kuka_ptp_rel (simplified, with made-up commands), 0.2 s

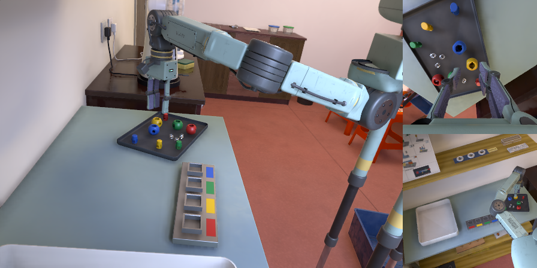R joints -37 106 89 81 74 94 -104, 801 -51 83, -1 0 -100, 86 -51 -1, 40. Torso joints 559. Camera 579 837 440, 8 -90 -44, -98 -14 11

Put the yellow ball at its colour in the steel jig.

PTP_REL {A1 0.22, A2 -0.07, A3 0.33, A4 -0.28, A5 0.16, A6 -0.05, A7 -0.56}
